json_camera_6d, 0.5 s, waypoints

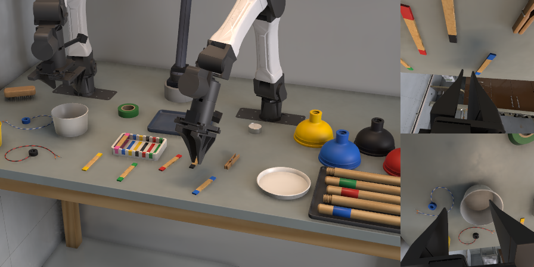R -377 -132 1882, 0 86 52, 96 15 -25, 75. L -7 63 1660, -26 97 3, 86 24 -45, 15. Camera 890, 0 -88 -47
{"right": {"position": [-0.377, -0.132, 1.882], "rotation": [0.293, -0.493, 0.819, 0.956, 0.151, -0.251], "gripper": 0.075}, "left": {"position": [-0.007, 0.063, 1.660], "rotation": [0.438, 0.090, 0.894, 0.862, 0.241, -0.446], "gripper": 0.015}}

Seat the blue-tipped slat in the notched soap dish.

{"right": {"position": [-0.377, -0.132, 1.883], "rotation": [0.296, -0.494, 0.818, 0.955, 0.156, -0.252], "gripper": 0.075}, "left": {"position": [0.025, 0.093, 1.646], "rotation": [0.471, 0.094, 0.877, 0.839, 0.259, -0.479], "gripper": 0.015}}
